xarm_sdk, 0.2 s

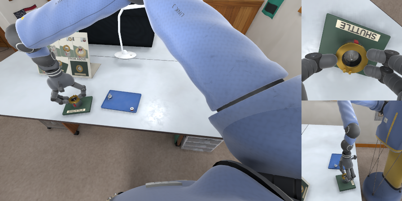R 694 288 67, 0 0 -100, -17 99 0, 47, tips 0 -36 161, 15 34 161, -15 33 160. Base. Camera 132 -20 611, 62 -16 -77, -25 -97 0
arm.set_servo_cartesian([693.5, 288.3, 66.8, -179.9, 0.1, -170.2])
arm.set_gripper_position(262)
arm.move_thumb(0.0, -36.3, 161.3)
arm.move_index(15.2, 33.7, 160.5)
arm.move_middle(-15.2, 32.7, 160.4)
base.move(0.0, 0.0, 0.0)

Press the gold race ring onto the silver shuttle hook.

arm.set_servo_cartesian([693.5, 288.5, 61.6, -179.7, 0.0, -170.2])
arm.set_gripper_position(179)
arm.move_thumb(0.0, -20.1, 153.8)
arm.move_index(15.2, 19.9, 155.4)
arm.move_middle(-15.2, 17.9, 155.3)
base.move(0.0, -0.1, 0.0)
